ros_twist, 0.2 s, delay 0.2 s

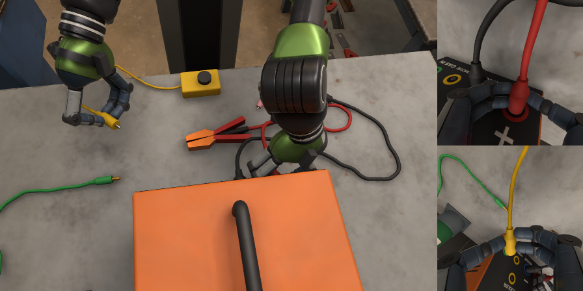R 371 -211 139, 42 1 -91, -73 60 -33, 10, tips 0 -14 129, 12 13 130, -12 14 130. L 500 67 59, 33 -34 -88, -1 93 -36, 18, tips 0 29 128, 12 -6 129, -12 -7 130. Base. Camera 641 -65 617, -39 8 -92, 14 99 3

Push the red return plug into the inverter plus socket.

right_twist: {linear: {x: -0.002, y: 0.000, z: 0.001}, angular: {x: 0.00, y: 0.00, z: 0.00}}
right_gripper: {position: 0.000}
right_thumb: {thumb_x: 0.000, thumb_y: 0.000, thumb_z: 0.000}
right_index: {index_x: 0.000, index_y: 0.000, index_z: 0.000}
right_middle: {middle_x: 0.000, middle_y: 0.000, middle_z: 0.000}
left_twist: {linear: {x: -0.002, y: -0.001, z: 0.000}, angular: {x: 0.00, y: 0.00, z: 0.00}}
left_gripper: {position: 0.004}
left_thumb: {thumb_x: 0.000, thumb_y: 0.006, thumb_z: 0.002}
left_index: {index_x: 0.000, index_y: 0.006, index_z: -0.004}
left_middle: {middle_x: 0.000, middle_y: 0.003, middle_z: -0.005}
cmd_vel: {linear: {x: 0.000, y: 0.000}, angular: {z: 0.00}}
